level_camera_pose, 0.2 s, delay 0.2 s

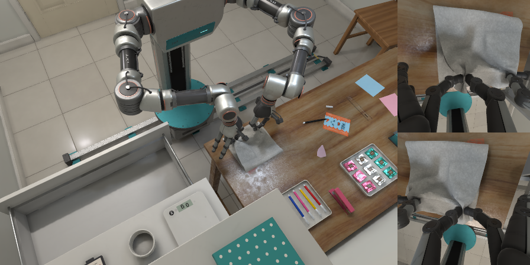R 160 1042 553, 23 97 -2, -73 16 -66, 0, tips 0 -11 145, 23 100 132, 0 7 145, -23 99 132. L 264 1043 614, -11 97 -21, -87 -19 -46, 1, tips 0 11 145, 23 -100 131, 0 -8 145, -23 -100 131. Base. Camera 1857, 1 87 49, 100 -1 0
R540761388523597498427516434000t500500500i500500500m500500500r500500500 L566761404489597479413481454001t500500500i500500500m500500500r500500500 B500500500

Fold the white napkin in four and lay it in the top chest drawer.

R537764391521598501427517434000t500503499i500503498m500494497r500500501 L563766406488598482414481453000t500497499m500508497r500501500
